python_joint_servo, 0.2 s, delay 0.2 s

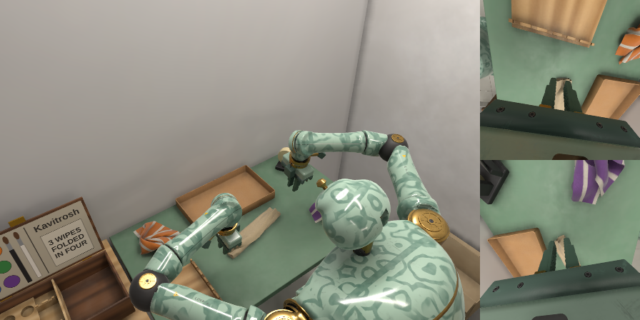R joints 114 42 -89 101 127 -110 5, 559 -191 144, 14 1 -99, -99 0 -14, 16. L joints 112 40 -90 117 121 -107 21, 500 145 115, 18 -1 -98, 98 0 18, 16. Torso joints 201. Base. Camera -163 510 1087, 64 -43 -64, -58 -81 -4
right.servo_j([1.993, 0.727, -1.561, 1.769, 2.217, -1.926, 0.094])
right.gripper.move(0.016)
left.servo_j([1.955, 0.698, -1.579, 2.033, 2.109, -1.870, 0.365])
left.gripper.move(0.016)
torso.move(0.201)
base.move(0.000, 0.000, 0.000)

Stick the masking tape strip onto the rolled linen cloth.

right.servo_j([2.010, 0.765, -1.552, 1.817, 2.208, -1.926, 0.105])
left.servo_j([1.973, 0.714, -1.579, 2.050, 2.135, -1.882, 0.370])
